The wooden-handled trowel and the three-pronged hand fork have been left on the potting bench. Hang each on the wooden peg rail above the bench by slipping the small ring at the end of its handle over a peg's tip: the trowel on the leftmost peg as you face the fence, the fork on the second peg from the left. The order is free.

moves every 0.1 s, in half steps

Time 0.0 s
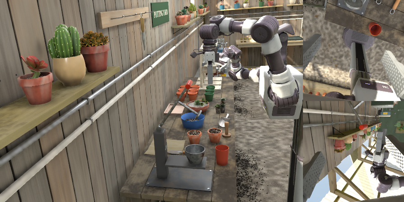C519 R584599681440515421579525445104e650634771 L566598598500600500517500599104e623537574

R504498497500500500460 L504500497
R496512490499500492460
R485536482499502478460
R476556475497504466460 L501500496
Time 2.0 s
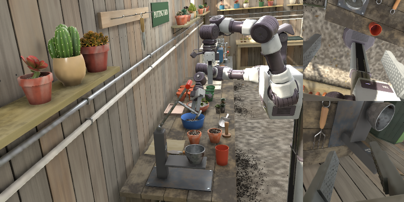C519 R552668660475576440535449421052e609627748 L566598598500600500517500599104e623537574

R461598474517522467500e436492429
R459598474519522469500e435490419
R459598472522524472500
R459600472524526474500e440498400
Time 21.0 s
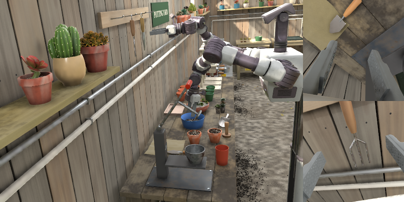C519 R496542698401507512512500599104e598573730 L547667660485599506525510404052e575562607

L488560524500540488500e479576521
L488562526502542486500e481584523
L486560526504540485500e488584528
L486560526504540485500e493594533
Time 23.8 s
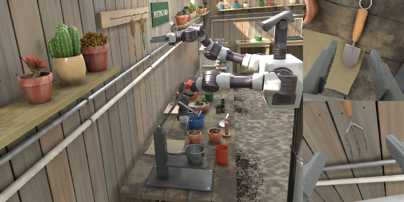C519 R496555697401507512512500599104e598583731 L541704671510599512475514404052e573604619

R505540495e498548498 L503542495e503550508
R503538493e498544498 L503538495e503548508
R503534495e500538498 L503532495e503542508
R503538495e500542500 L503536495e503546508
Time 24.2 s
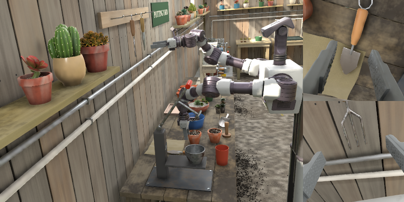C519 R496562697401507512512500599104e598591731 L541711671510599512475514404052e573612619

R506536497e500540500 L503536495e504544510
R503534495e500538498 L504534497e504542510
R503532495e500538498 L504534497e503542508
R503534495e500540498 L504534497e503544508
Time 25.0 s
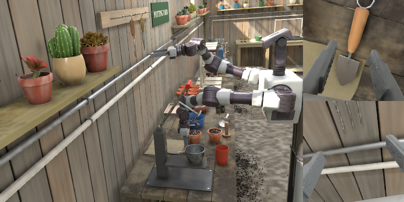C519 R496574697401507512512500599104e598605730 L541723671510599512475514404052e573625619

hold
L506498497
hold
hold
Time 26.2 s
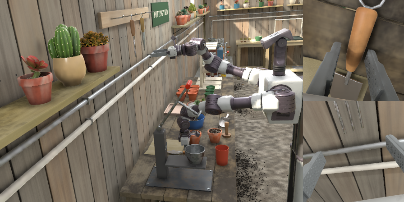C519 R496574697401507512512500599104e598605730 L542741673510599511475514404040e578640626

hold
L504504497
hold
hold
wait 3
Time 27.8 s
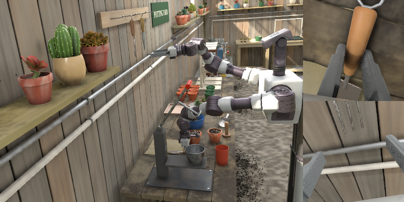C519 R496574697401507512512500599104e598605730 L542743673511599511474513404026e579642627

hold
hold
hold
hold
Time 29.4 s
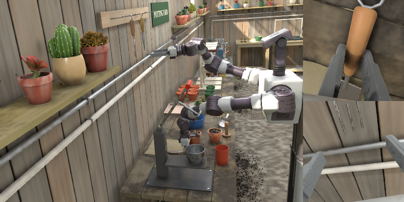C519 R496574697401507512512500599104e598604730 L542742673511599511474514404025e579642627

R505460495e500466500 L503460495e500466498
R505448495e500454498 L503446493e500456498
R505450495e497458496 L505448495e500460500
R505456495e498464498 L505454495e503466504
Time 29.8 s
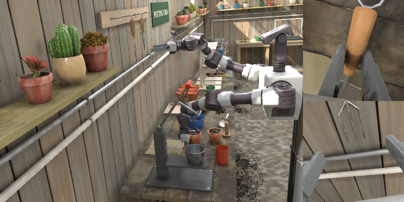C519 R496565697401507512512500599104e599596729 L542733673510599511474514404025e578632626

R503460495e498466500 L503458495e505470505
R504464497e498466502 L504462497e505472505
R504464497e498466500 L504462497e505472505
R505466495e498470500 L506464497e507474505
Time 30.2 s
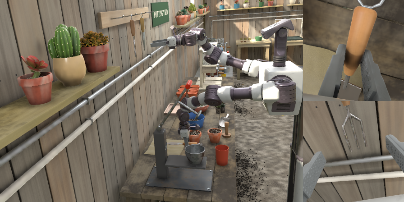C519 R496559697401507512512500599104e599589729 L542726673511599511474514404025e578625626

R505462495e498468500 L503460495e505474505
R505462493e498468500 L505462495e505474503
R503466495e498470500 L505466495e505476505
R503468495e498472500 L505466495e505476505
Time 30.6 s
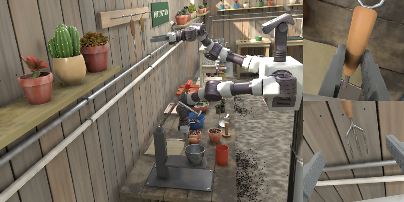C519 R496552697401507512512500599104e599582729 L542720673510599511474514404025e578619626

R504468497e498472500 L503466495e507476507
R503464495e498470500 L503462495e505474505
R503464495e498468500 L505462495e505474505
R505464495e498468500 L505464495e505474505
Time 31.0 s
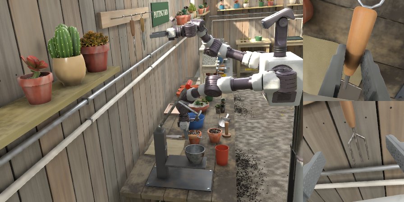C519 R496545697401507512512500599104e599576729 L542713673510599511474514404025e578612626

R505470495e499474504 L505472495e507480509
Re499484504 L505482495e510492511
Le510502511
hold
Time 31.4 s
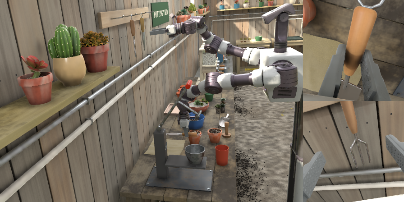C519 R496542697401507512512500599104e599572730 L542710673511599511474514404025e578609626

hold
hold
hold
L492472499503490506500
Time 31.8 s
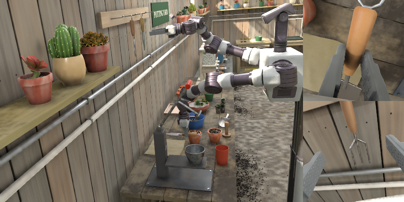C519 R496542697401507512512500599104e599572730 L542710673511599511474514404025e578609627

L478446501504478510500
L462420504504468514500
L460414502504464514500
L456408505504462515500
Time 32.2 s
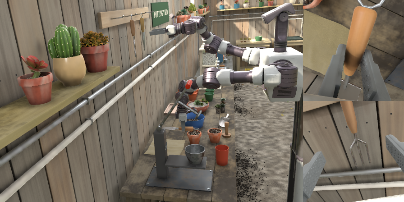C519 R496542697401507512512500599104e599572730 L535697674500599515491515401025e574599621

L458408505506460515500
L458408503509460517500
L459412498510460515500
L459412496510462515500
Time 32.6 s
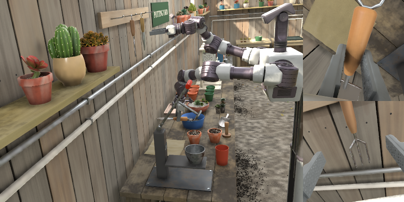C519 R496542697401507512512500599104e599572730 L526680676485597518516520403025e572589616

L459414496512462514500
L461416496514462514500
L461418494514462514500
L462416492516462514500
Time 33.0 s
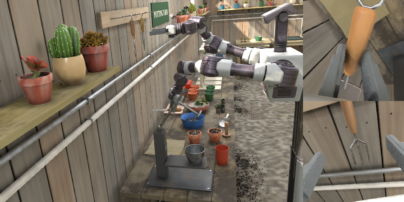C519 R496542697401507512512500599104e599572730 L518664675471594521538531413025e571581611

L462416490518464513500
L464420487520464513500
L464420487520464513500
L467422485520466513500
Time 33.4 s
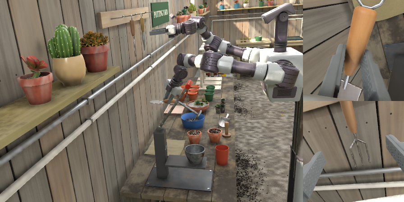C519 R496542697401507512512500599104e599572730 L510648674458588523555545429025e571575605

L467422483522466513500
L469426481524466512500
L468424479526466512500
L470426476528468512500
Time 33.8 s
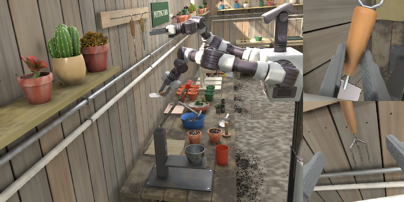C519 R496542697401507512512500599104e599572730 L503634671445580525564560452025e570571599

L470428474528470512500
L472430474528472512500e500484472
L472428474530472511500
L474430474530472511500
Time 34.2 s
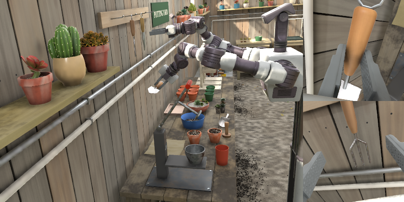C519 R496542697401507512512500599104e599572730 L496620666434570528566571478025e570567592

L476430473532472509500
L476430475534474509500
L476432475534476511500
L476432475534476511500
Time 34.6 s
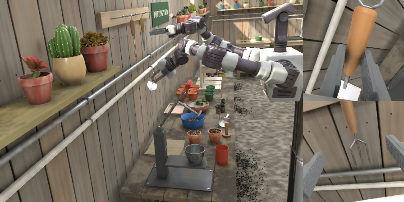C519 R496542697401507512512500599104e599572730 L491607662425559529563577506025e570566585

L478432477536478511500
L478432477536480509500
L480434477536480509500e501500478
L480432477538480510500e501500480
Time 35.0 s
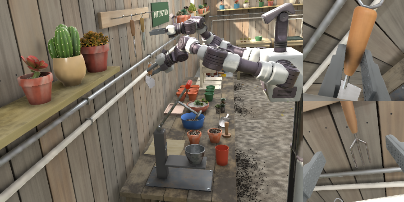C519 R496542697401507512512500599104e599572730 L486594658417547531556576534025e570565580

L480432479540482510500e501504478
L482434478540484510500e499510478
L482434478540486508500e497510480
L482436478540486510500e497512482
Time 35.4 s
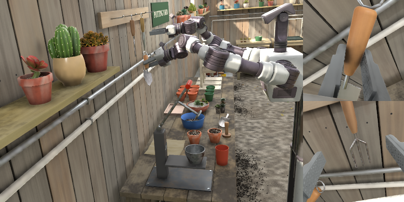C519 R496542697401507512512500599104e599572730 L481582654411534531546566559025e571566574

L482436478540488510500
L485436480540488510500
L485436480542490508500
L487436480542492508500
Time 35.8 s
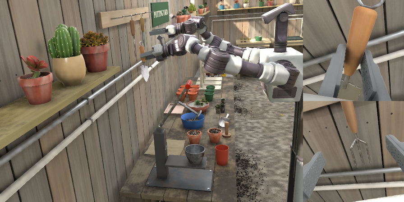C519 R496542697401507512512500599104e599572730 L477570650407520531537549579025e571568571

L487438482542494508500
L487436482542494510500
L487438480542494510500e499512492
L489440481542496510500e499508494
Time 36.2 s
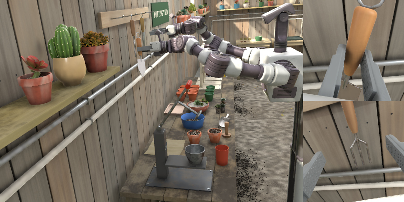C519 R496542697401507512512500599104e599572730 L474558646405506531531527591025e570570568

L489438481542498510500
R506498499 L491442483540500508500
L491448483536500509500
L496468488523500504500
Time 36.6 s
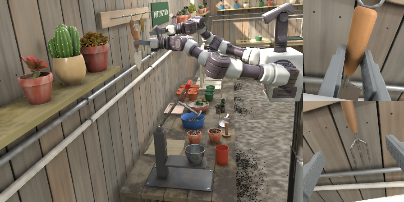C519 R496542697401507512512500599104e599572730 L471547643405493530530503595025e570572567

L501486494
hold
L506496499500500502500
hold
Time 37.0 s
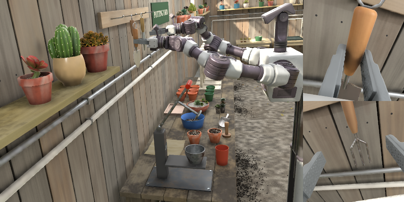C519 R496542697401507512512500599104e599572730 L471545642405490529530499596025e570573566

hold
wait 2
L504498501
L505500503
L505500505
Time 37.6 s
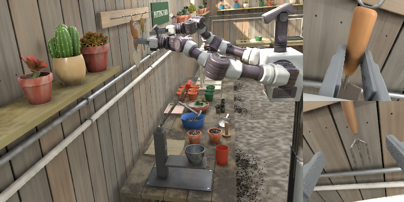C519 R496542697401507512512500599104e599572730 L471546643405490529530499596025e570573567

hold
hold
hold
L494482501
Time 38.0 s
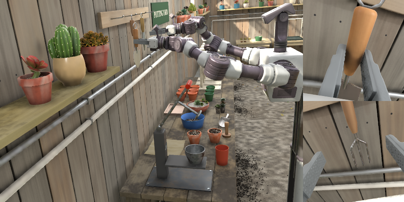C519 R496542697401507512512500599104e599572730 L470546643405490529530500596025e570573567

L485468504
L479458509
L480460511
L478460512
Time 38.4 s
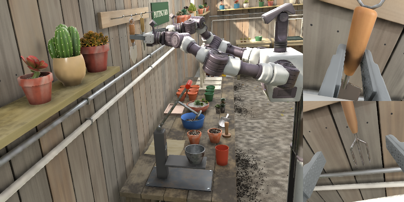C519 R496542697401507512512500599104e599572730 L465539645405490529530500596025e570570573

L475458510
L473466510
L469474509
L465488510500500500500
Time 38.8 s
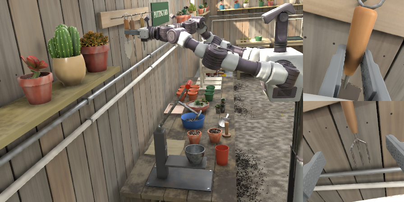C519 R496542697401507512512500599104e599572730 L458533647405490530530500595025e571565584

L465502510
L471512509
L481516505
L492516499
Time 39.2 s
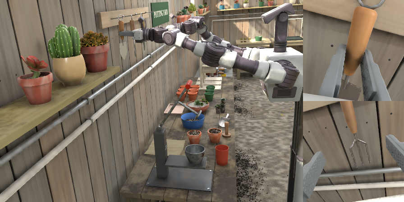C519 R496542697401507512512500599104e599572730 L452535650405491530530500595025e572564597

L501516496
L507510495
hold
hold
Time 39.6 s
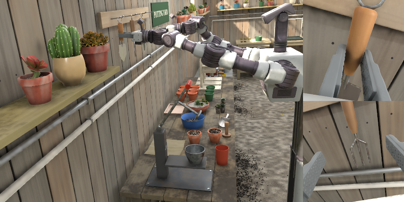C519 R496542697401507512512500599104e599572730 L451537649405490529530500596025e572565598

L510500496
hold
hold
L510500496500500500527
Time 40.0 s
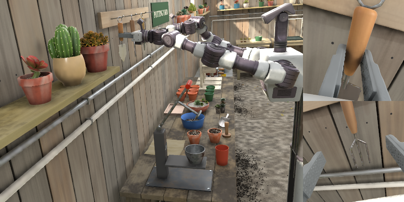C519 R496542697401507512512500599104e599572730 L451537650405491530530500595025e572565598

hold
hold
hold
hold
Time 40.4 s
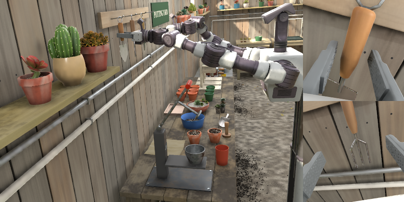C519 R496542697401507512512500599104e599572730 L451537649405491530530500595052e572565598

hold
hold
hold
hold
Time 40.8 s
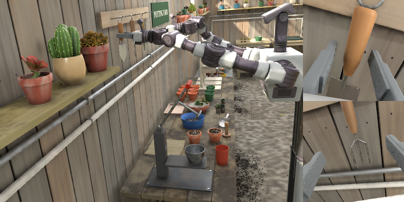C519 R496542697401507512512500599104e599572730 L451537650405491530530500595052e572565598

hold
hold
hold
L527500490500500502540
